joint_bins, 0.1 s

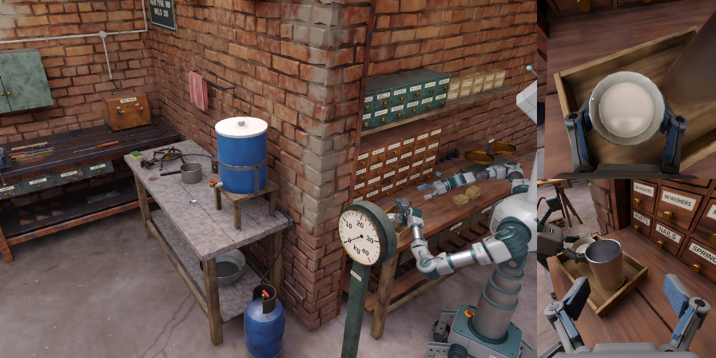R joints 82 79 -88 127 42 -19 -138, 530 -231 159, 75 55 -37, 59 -81 -1, 96. L joints 57 21 -58 99 34 -65 -152, 610 -20 50, 61 -43 -67, -58 -81 0, 71. Torso joints 282. Base. Camera 100 1854 1313, 52 -71 -48, -81 -59 -1

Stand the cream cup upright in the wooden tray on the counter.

128 128 128 128 128 128 128 255 128 128 128 128 128 129 128 174 128 128 128 128
